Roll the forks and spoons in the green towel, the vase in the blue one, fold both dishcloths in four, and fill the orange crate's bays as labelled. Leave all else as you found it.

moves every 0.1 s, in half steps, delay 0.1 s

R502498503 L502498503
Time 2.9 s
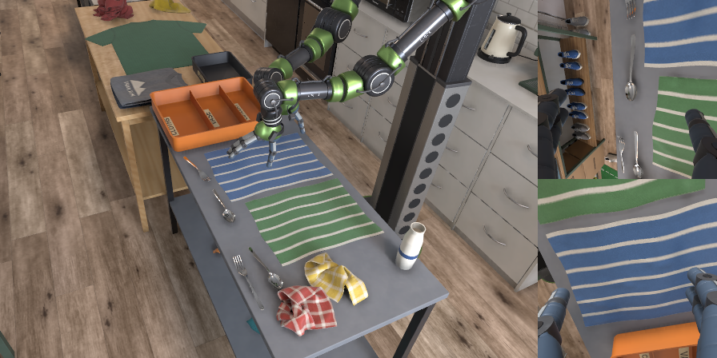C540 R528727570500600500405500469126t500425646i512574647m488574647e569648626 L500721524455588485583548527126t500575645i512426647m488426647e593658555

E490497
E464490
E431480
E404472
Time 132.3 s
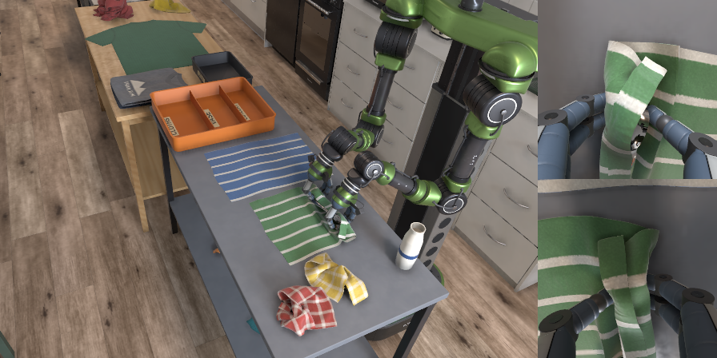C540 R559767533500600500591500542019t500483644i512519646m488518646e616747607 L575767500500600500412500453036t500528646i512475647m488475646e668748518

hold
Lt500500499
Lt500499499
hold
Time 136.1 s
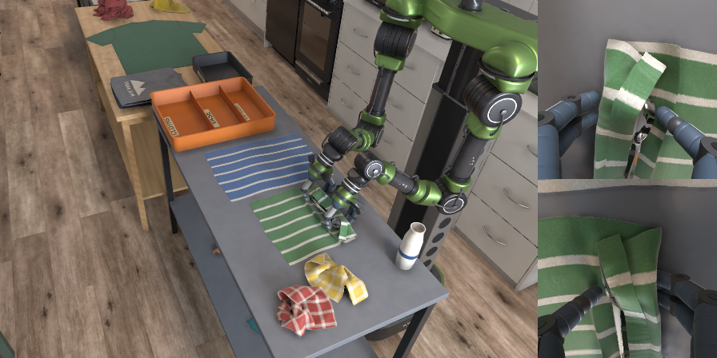C540 R559767533500600500591500542055t500463645i512536647m488535647e617747607 L575767501500600500412500453063t500541645i512461647m488461646e668748518

R502470501 L501470503
R501468503 L501468503
R501468503 L499466502
R501468503 L500468500
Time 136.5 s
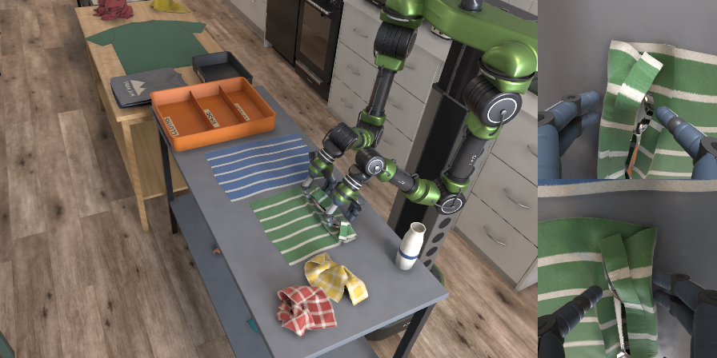C540 R559763533500600500591500542055t500463645i512536647m488535647e616747605 L576763501500600500412500453063t500541645i512461647m488461646e666748518

R496468500 L497468497
R490468498t500504500i500496500m500496500 L492470494t500496500i500504500m500504500
R478472496t500505500i500495500m500495500 L482472487500498500500t500488500i500512500m500511500
R467474496t500505500i500495500m500495500 L473474478t500496500i500503500m500503500
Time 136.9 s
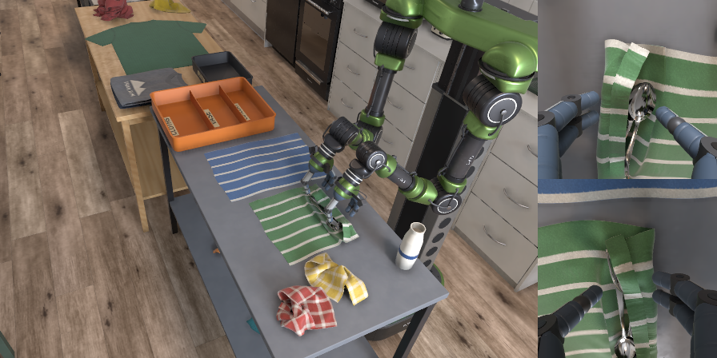C540 R558757533500600500591500542054t500464645i512535647m488535647e614747602 L575757500500600500412500453062t500540645i512461647m488461646e662748517

R455476492t500505500i500495500m500495500 L461476471500496500500t500498500i500502500m500502500
R447478491t500503500i500498500m500498500 L455476468500496500500t500499500i500501500m500501500
R442478491t500506499i500495499m500495499 L452478465500496500500t500495499i500505499m500504500
R442478491t500502500i500498500m500498500 L452478465500496500500t500497500i500504500m500503500
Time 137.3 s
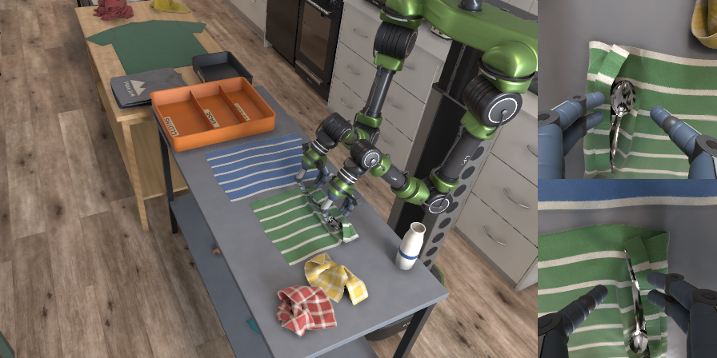C540 R551753532501600500591499542043t500470645i512530647m488529647e609745597 L568753496500600500413500451051t500534646i512467647m488466646e653747515

R442480491t500504499i500496499m500496499 L452480465500496500500t500499500i500501500m500501500
R442482491t500503500i500497500m500497500 L451482464t500496500i500503500m500503500
R440488487t500504500i500496500m500496500 L450488461499498502500t500497500i500504500
R438494487t500501500i500499500m500499500 L449494457499498502500t500495500i500505500m500505500
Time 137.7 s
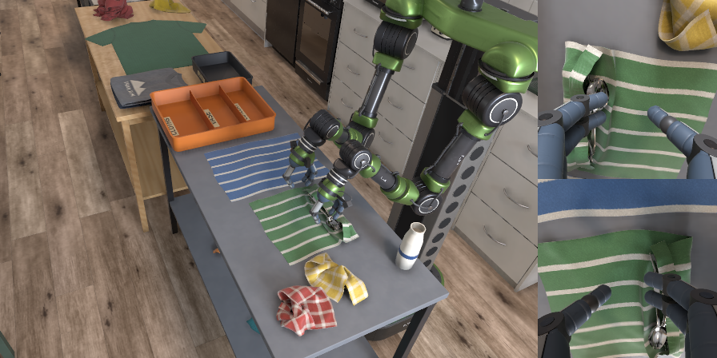C540 R540750530501600500591499542035t500474645i512526646m488526646e602742592 L559750489501600500414501449044t500531645i512470647m488469647e643744512

R434500485t500504499i500496499m500496499 L448500456t500495500i500505500m500505500
R434502485t500500501i500500501m500500501 L446502455i500504500m500505500
R432504484t500503500i500498500m500498500 L446504455t500499500i500501500m500501500
R432506484t500499501m500500501 L448506456t500496499i500504499m500503499
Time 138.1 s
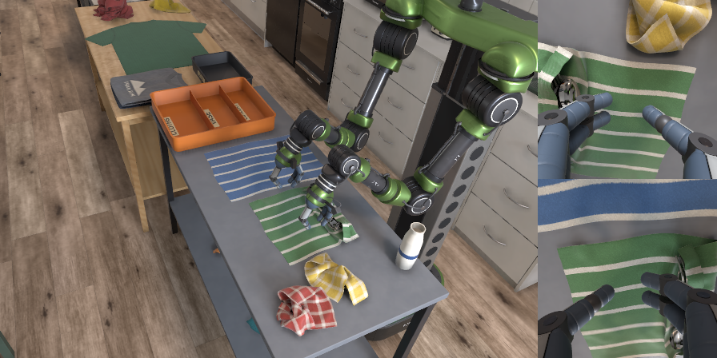C540 R528749527501600500591499542029t500477645i512523646m488523646e595738588 L550749481500600500414500449033t500525645i512476647m488475647e634741509

R432506484i500499500 L449506454t500499500i500502500m500501500
R436504486 L451504458t500496499i500504499m500503499
R458502491 L465502471t500501500i500499500m500501500
L484500486i500499500
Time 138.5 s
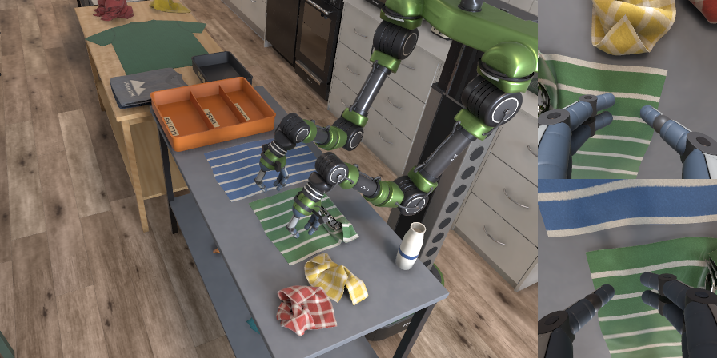C540 R516751524501600500591499542029t500477645i512523646m488523647e588734584 L540751473500600500414500449028t500523645i512478646m488477646e627737505

Lt500502501m500500501
R502498501
R502498501
hold
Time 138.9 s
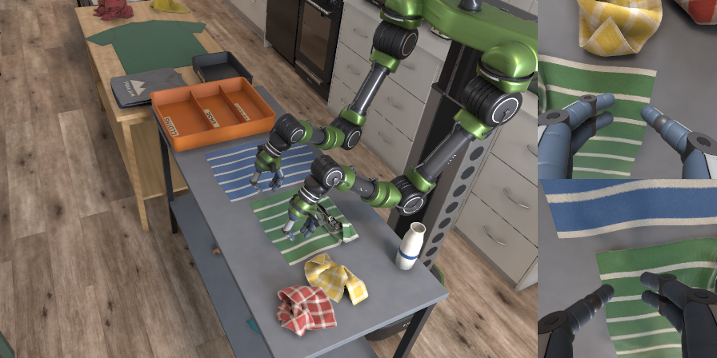C540 R513751523500600500591500542030t500476646i512523646m488523647e586733584 L538751471500600500414500449029t500524645i512478646m488477647e625736504

hold
R496512500t500497500i500503500m500503500 L499514497t500503500i500496500m500497500
R489526499 L497526492
R487536500 L497536488
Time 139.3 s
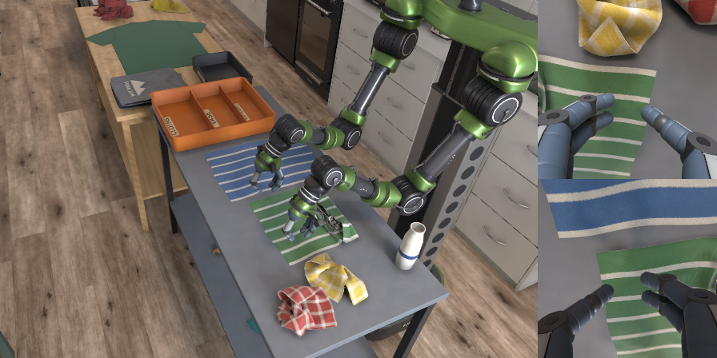C540 R513751523500600500591500542030t500476646i512523646m488523647e586733584 L538751471500600500414500449030t500524646i512477646m488477647e626736504

R485538500 L496538485
R485538500 L496538485
R485538500 L496538485
R485536500 L497536488
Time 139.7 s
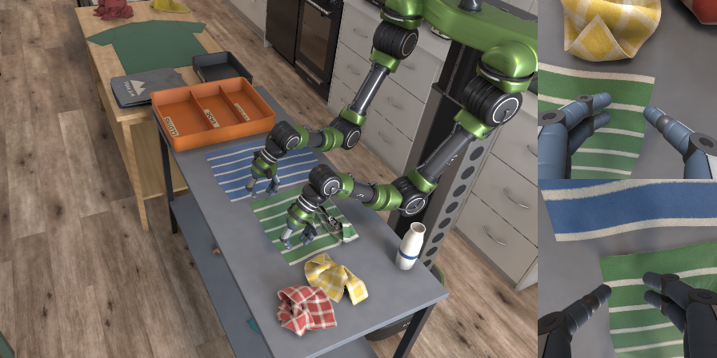C540 R510758523501600500591499542035t500474646i512525646m488526647e586733584 L537758468500600500414500449036t500527646i512474646m488474647e627737503

R487534500 L498534490
R491528500 L497528492
R496522500 L498522495
R497518501 L501516498
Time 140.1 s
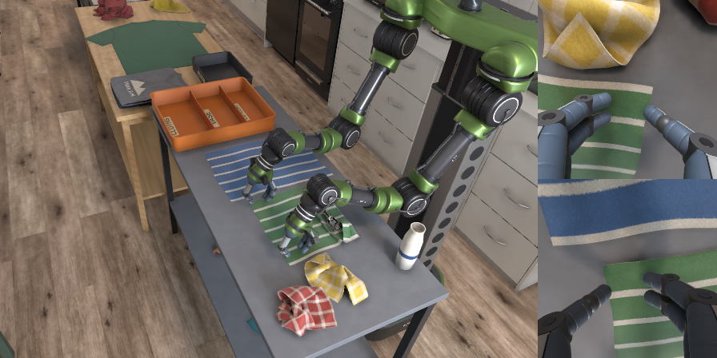C540 R507765523501600500591499542035t500473646i512525646m488526647e586734585 L536765466500600500414500449036t500527646i512474646m488474647e628737503

R499514502 L502514501
R502514501 L502514501
R502512501 L501512503
L501508503
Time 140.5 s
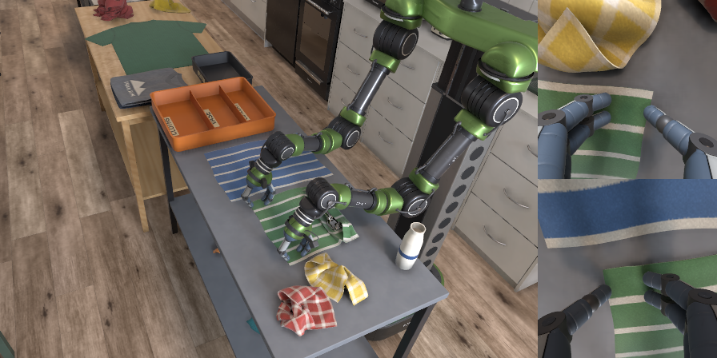C540 R507768523500600500591500542035t500473646i512525646m488526647e586734585 L536768466500600500414500449036t500527646i512474646m488474647e629738503

hold
hold
Ri500501501 Li500500501m500499500
Rt500499500
hold
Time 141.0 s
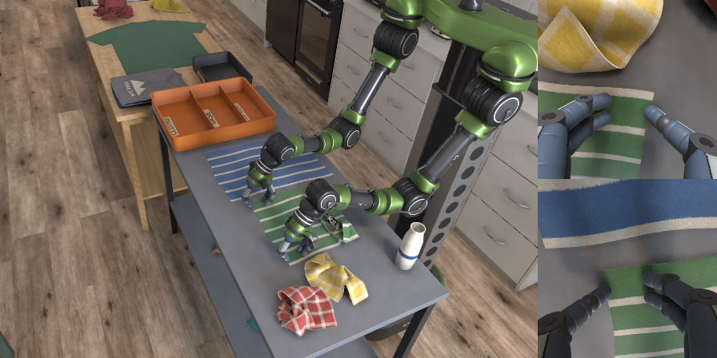C540 R507768523500600500591500542035t500473646i512525646m488526647e586734585 L536768466500600500414500449036t500527646i512474646m488475646e629738503

L502504501
hold
Rt500502500i500499500m500499500 Lt500498500i500501501m500501501
Rt500503499i500498499m500498499 Lt500496499i500502500m500502500
Rt500507498i500495499m500494499 Lt500492498i500505499m500505499
Rt500511497i500492498m500491498 Lt500489497i500509498m500509498
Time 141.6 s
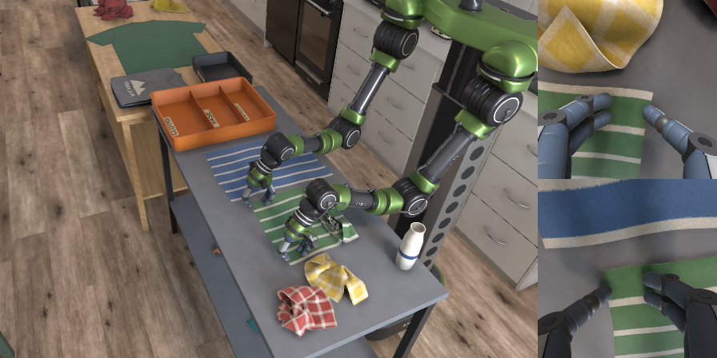C540 R507768523500600500591499542033t500475645i512524646m488525646e586734585 L536768466500600500414500449032t500524645i512475646m488475647e629738503

Ri500493499 Lt500490497
Rt500507498i500494499m500494499 Lt500493498i500507499m500507499
Rt500505499i500495499m500495499 Lt500495499i500505499m500505499
Ri500495500m500496500 Lt500496499i500505499m500505499
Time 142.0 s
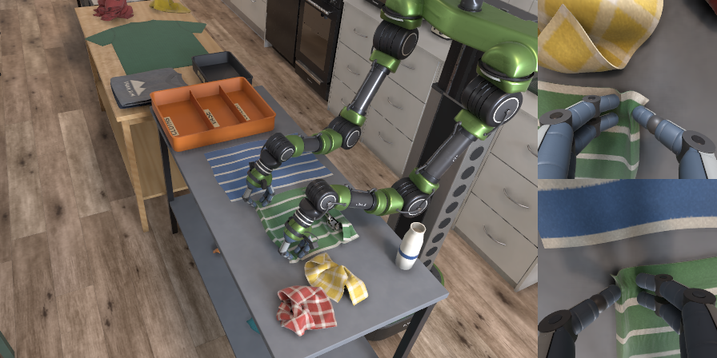C540 R507769523500600500591499542015t500485642i512517644m488517645e586734585 L536769466500600500414500449013t500514642i512484644m488484645e629738503

Rt500503500i500496500m500496500 Li500504500
Rt500503500i500496500m500497500 Lt500497500m500503500
Rt500503500i500496500m500496500 Li500503500m500503500
Rt500503500 Lt500497500
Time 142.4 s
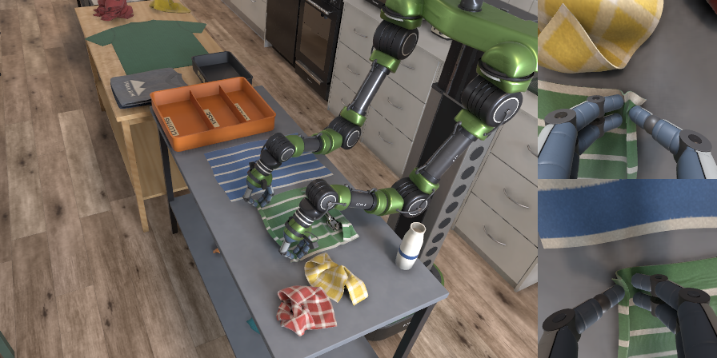C540 R507769523500600500591500542007t500489642i512512644m488512644e586734585 L536769466500600500414500449006t500510642i512487644m488488644e629738503

Rt500503500i500496500m500497500 Lt500497500i500503500m500503500
Rt500504499m500497499 Li500503500
Ri500496499m500497499 Lt500498500i500503500m500503500
Rt500503499m500497499 Lt500497500i500503500
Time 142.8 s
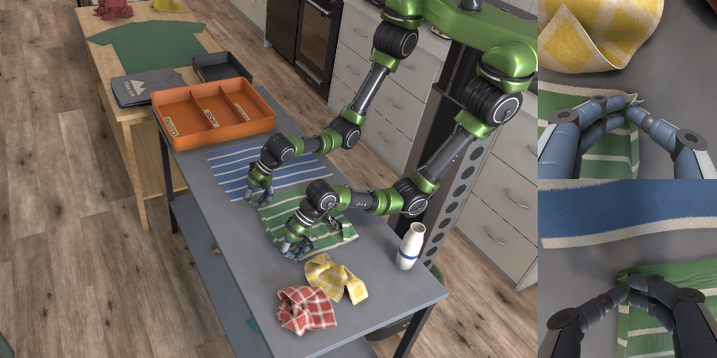C540 R507769523500600500591500542000t500492642i512509644m488509644e586734585 L536769466500600500414500449001t500508642i512490644m488490644e629738503

Rm500497500 Lt500497499i500503499m500503499
Rt500503500i500498500 Lt500496499i500504499
Lm500503499
Rt500503499i500498500m500497499
Rt500504499i500497500m500496499
Li500504499m500503500
Ri500497499
Rt500505498i500497499m500495499 Lt500496499
Ri500497499 Li500504499m500503499
hold
Rt500505498m500495498 Lt500495498i500505499m500504499
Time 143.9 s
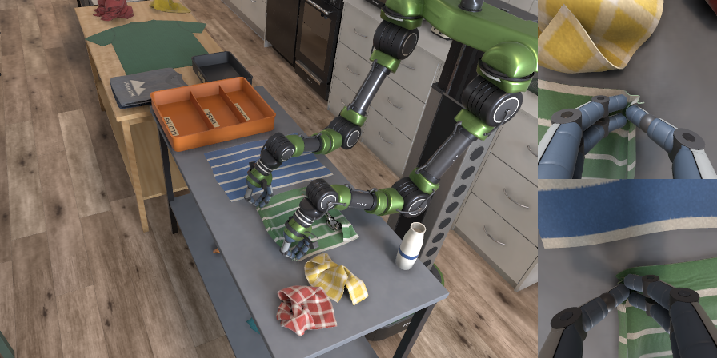C540 R507769523500600500591500542000t500494643i512505644m488507645e586734585 L536769466500600500414500449000t500507643i512491645m488492645e629738503

hold
R498498499 L496500498
R493494497 L491496496
R487492494i500497499 L485492493
R483488494t500504499m500497499 L484490492t500495498m500504499
R485488495m500497499 L484486492
